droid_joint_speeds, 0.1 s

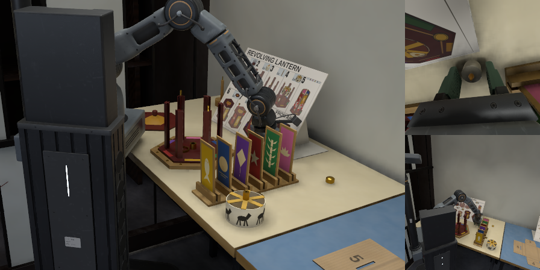R joints 92 49 94 18 28 -52, 71 -526 821, 14 -19 -97, -82 -58 -1, 48. Torso joints 506. Base. Camera -1350 -533 1449, 92 14 -37, 16 -99 2

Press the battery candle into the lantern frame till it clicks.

[0.00, 0.00, 0.00, 0.00, 0.00, 0.00, 0.92, 0.000, 0.000, 0.000, 0.00]
